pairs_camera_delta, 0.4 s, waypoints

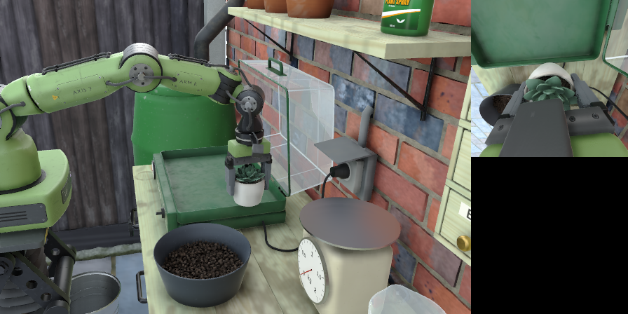R 31 74 1071, -2 92 38, 93 -13 34, 83. Camera 619, 1 -92 -38

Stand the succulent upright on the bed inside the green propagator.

position x=-71 y=-54 z=+130 rotation rx=-0.1 ry=+0.0 rz=+0.1 grip=-4
